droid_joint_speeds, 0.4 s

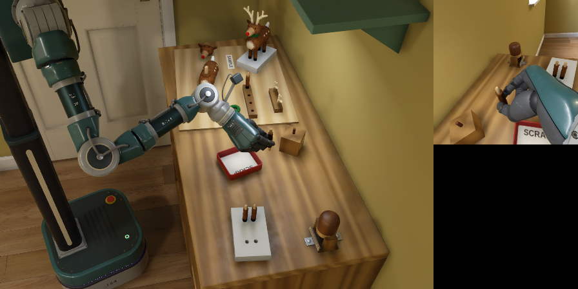R joints -3 46 2 105 -8 -73 130, 522 -506 126, 75 -14 -65, -16 -99 2, 2, tips 15 33 124, 17 56 125, 7 45 63, -10 42 56, -22 42 51. Torso joints 820. Base. Camera -16 -1207 1028, 32 61 -72, 88 -47 0

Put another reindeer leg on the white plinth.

[-0.43, 0.12, 0.50, -0.14, 0.16, 0.24, 0.06, 1.00, 0.000, 0.000, 0.000, 0.000, 0.000, 0.000, 0.000, 0.000, 0.000, 0.000, 0.000, 0.000, 0.000, 0.000, 0.000, 0.001, 0.000, 0.000, 0.000]
